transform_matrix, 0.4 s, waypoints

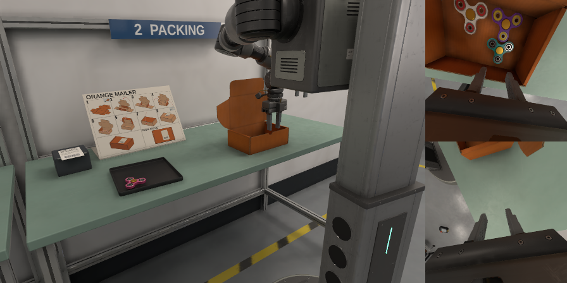R 529 -279 210, 0 0 -100, 98 18 0, 41. L 442 -63 95, 0 -1 -100, 19 -98 1, 43. Base. Camera -543 632 434, 88 -35 -32, -38 -92 -3
right matrix: -0.183 0.983 -0.003 0.529 0.983 0.183 0.004 -0.279 0.005 -0.002 -1.000 0.210; gripper: 0.041
left matrix: 0.981 0.194 0.004 0.442 0.194 -0.981 -0.006 -0.063 0.003 0.007 -1.000 0.095; gripper: 0.043
base: 0.000 0.000 0.000

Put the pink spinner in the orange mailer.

right matrix: -0.183 0.983 -0.002 0.529 0.983 0.183 0.003 -0.278 0.004 -0.002 -1.000 0.209
left matrix: 0.932 0.363 -0.004 0.427 0.363 -0.932 -0.001 0.022 -0.004 -0.001 -1.000 0.124
